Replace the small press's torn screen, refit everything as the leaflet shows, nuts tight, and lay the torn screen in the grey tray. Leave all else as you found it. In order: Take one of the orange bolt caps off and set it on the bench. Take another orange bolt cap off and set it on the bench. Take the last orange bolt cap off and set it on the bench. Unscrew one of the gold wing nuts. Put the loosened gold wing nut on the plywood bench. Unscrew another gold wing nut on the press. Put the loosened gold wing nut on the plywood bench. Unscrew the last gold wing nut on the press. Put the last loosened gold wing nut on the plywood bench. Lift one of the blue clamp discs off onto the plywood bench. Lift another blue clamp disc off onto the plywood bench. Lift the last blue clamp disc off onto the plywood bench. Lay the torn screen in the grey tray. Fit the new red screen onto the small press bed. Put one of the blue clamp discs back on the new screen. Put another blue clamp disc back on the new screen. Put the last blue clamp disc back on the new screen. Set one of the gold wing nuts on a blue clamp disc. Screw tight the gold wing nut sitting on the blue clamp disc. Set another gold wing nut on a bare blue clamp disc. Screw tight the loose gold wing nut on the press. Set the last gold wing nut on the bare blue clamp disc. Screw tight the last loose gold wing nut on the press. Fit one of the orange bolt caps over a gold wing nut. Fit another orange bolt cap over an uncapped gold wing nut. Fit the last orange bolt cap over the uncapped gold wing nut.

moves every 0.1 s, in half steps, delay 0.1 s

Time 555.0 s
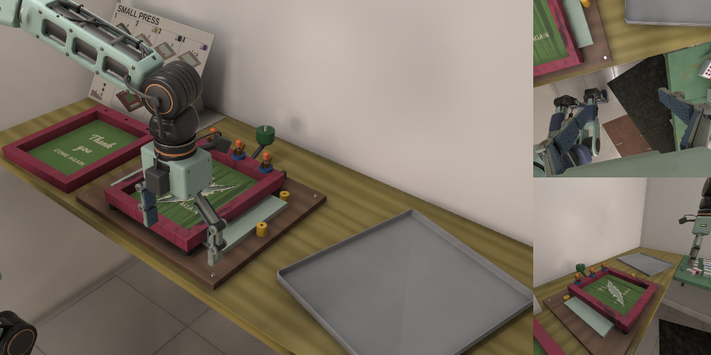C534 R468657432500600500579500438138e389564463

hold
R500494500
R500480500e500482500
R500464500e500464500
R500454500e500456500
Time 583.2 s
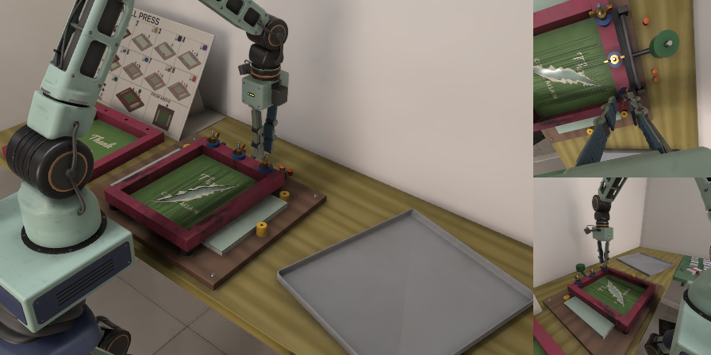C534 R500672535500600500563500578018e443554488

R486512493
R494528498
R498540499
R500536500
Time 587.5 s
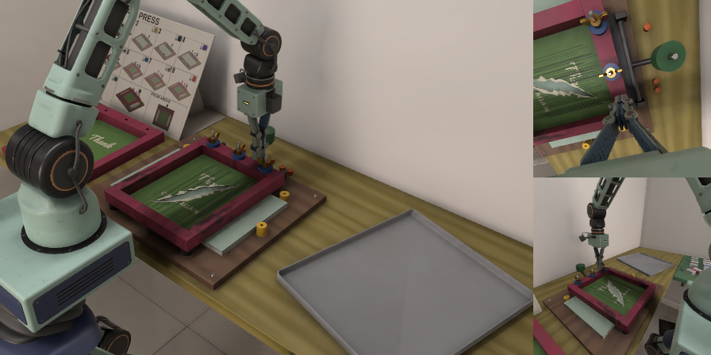C534 R497680540501600500563500578000e444557493

R516498455
R536500460
R543500469
R547500493
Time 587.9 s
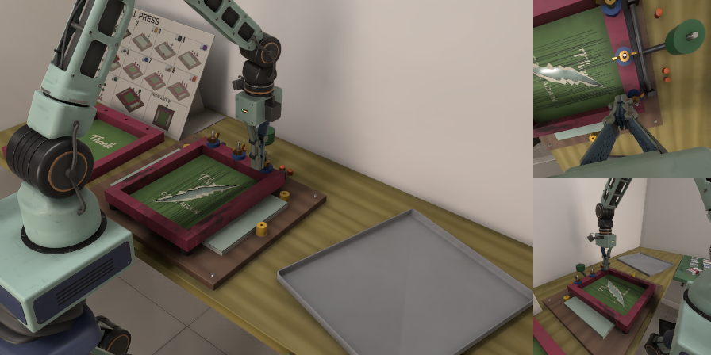C534 R500680530500600500563500578000e446555488

R544500520
R540500538
R531500545
R504500548
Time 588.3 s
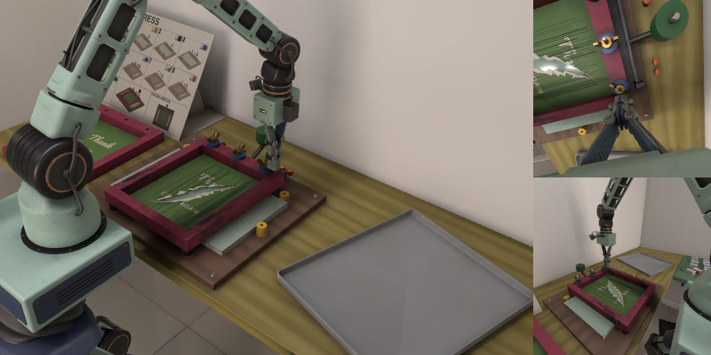C534 R508680533500600500563500578000e450559491

R477500545
R461500539
R454500528
R455500501
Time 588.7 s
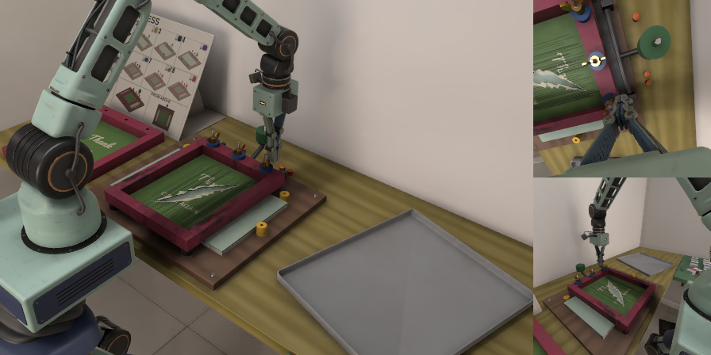C534 R506680542500600500563500578000e450561496

R462500476
R478500473
hold
hold
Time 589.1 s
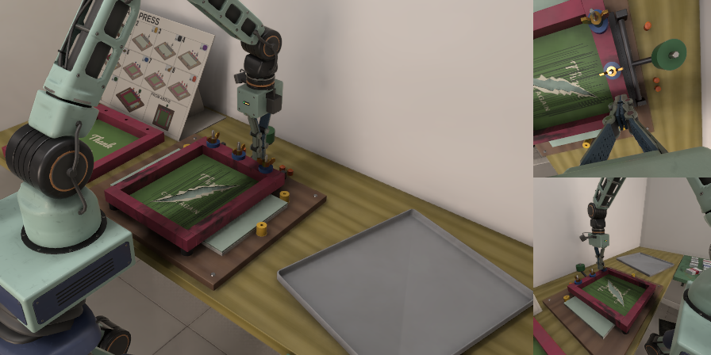C534 R498680540501600500563500578000e445557493

hold
hold
hold
hold
R487500483e487490495
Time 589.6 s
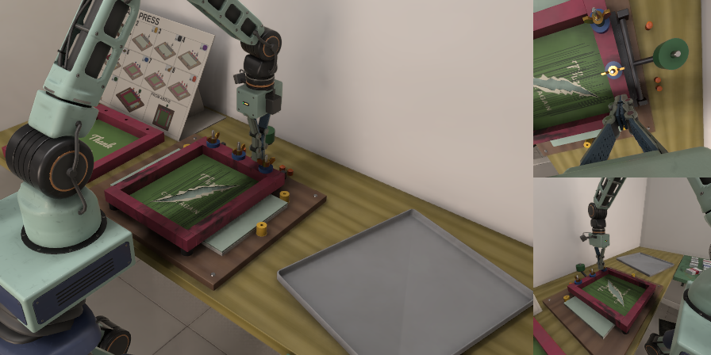C534 R498680540500600500563500578000e445557493

R478500467
R494500457
R521500459
R539500463
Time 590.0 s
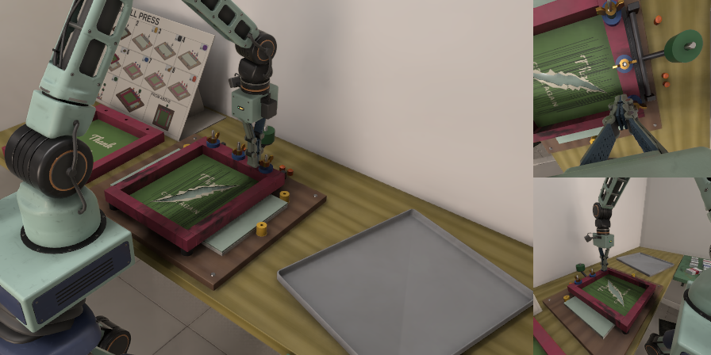C534 R497680533500600500563500578000e443555490

R544500471
R544500497
R541500523
R535500538
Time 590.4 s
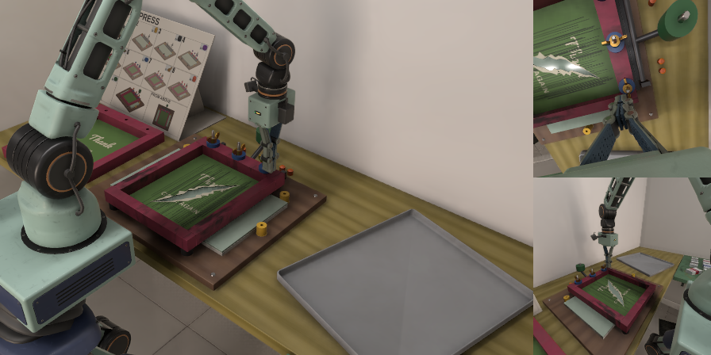C534 R506680530500600500563500578000e448556489

R528500542
R504500542
R481500542
R464498536
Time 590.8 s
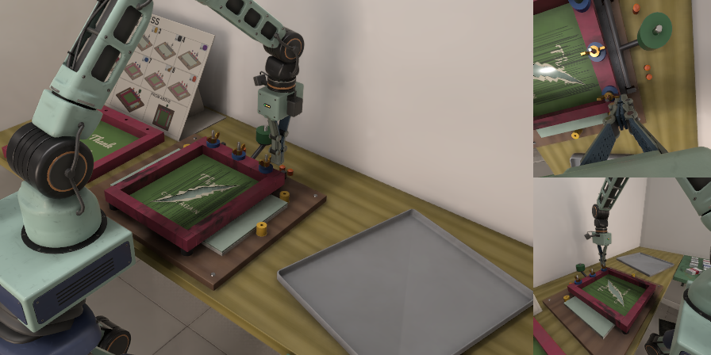C534 R509680539500600500563500578000e451561494

R459500526
R468500512
R480498501
R494488500
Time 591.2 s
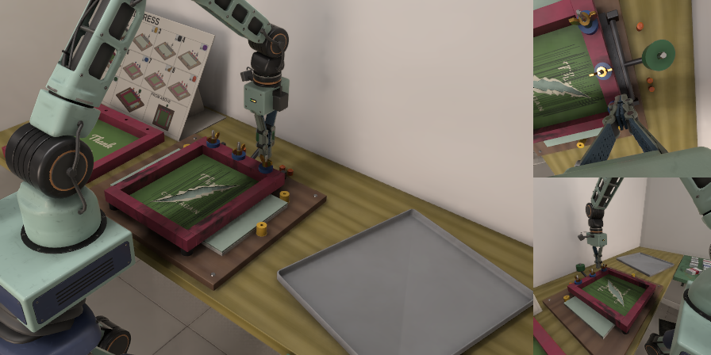C534 R502680543500600500563500578000e447560496

R503478503
R504468501
R503466492500500500531
R505476468
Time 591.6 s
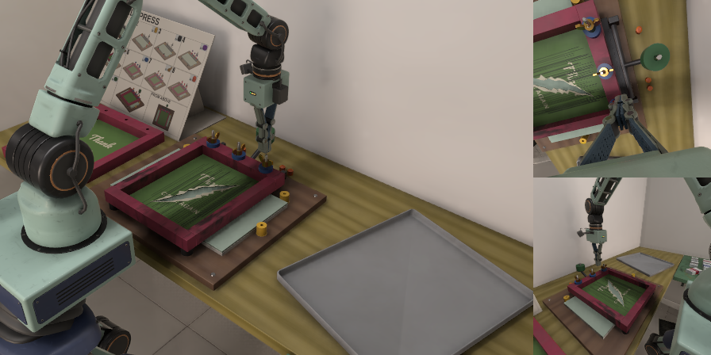C534 R502674544500600500563500578000e446558494

R507490451
R505496463
hold
hold
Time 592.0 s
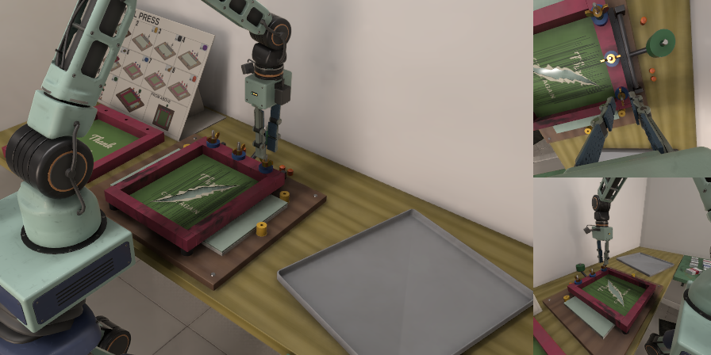C534 R503672536500600500563500578031e445555489

hold
hold
R501512498500506500500
R501524498500510500500
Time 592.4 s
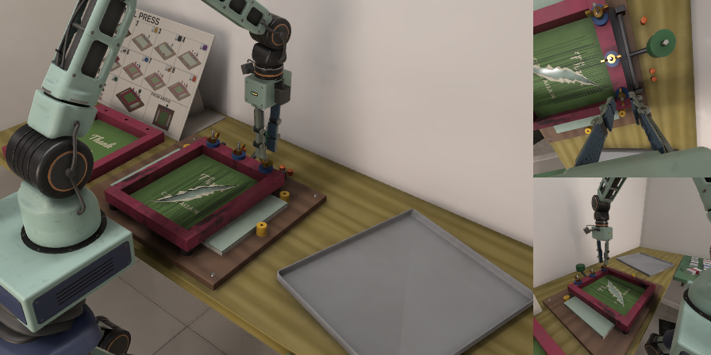C534 R503672536500600500563500578031e445555489

R500532500500512500500e505512517
R502532501500512500500e504512518
R500524500500508500500
R500512500500504500478
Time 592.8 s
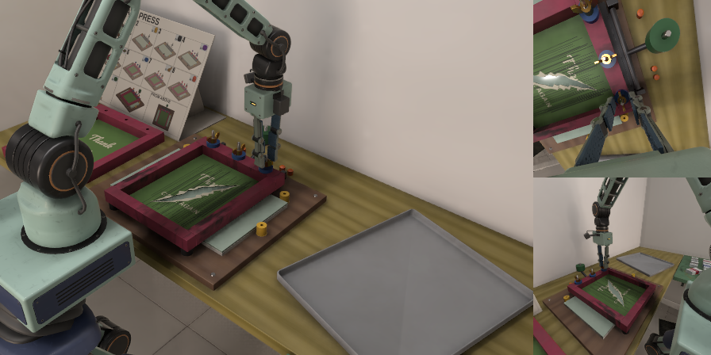C534 R503679536500600500569500572031e446557492

R500504500500500500500
R500502500500498500500
hold
hold
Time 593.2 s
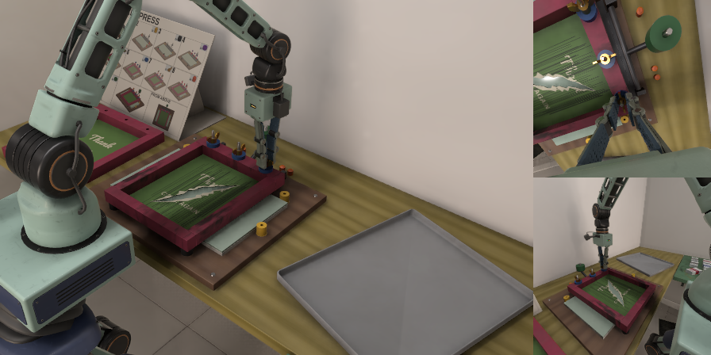C534 R503680536500600500570500572018e446558493

hold
R500500500500498500500
R500498500500494500500
R500494500500492500500
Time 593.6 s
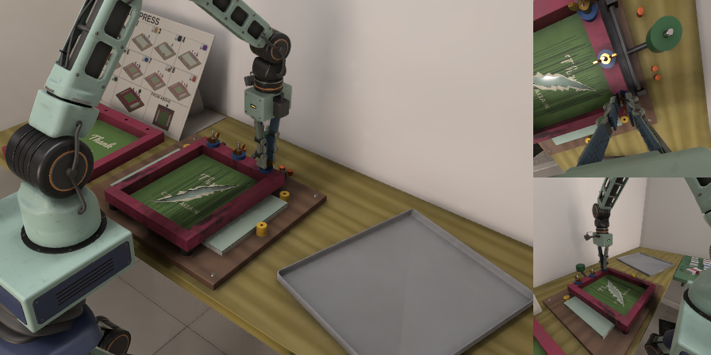C534 R503680536500600500569500573017e446558493

R500492500500490500500
R500492500500488500500
hold
hold
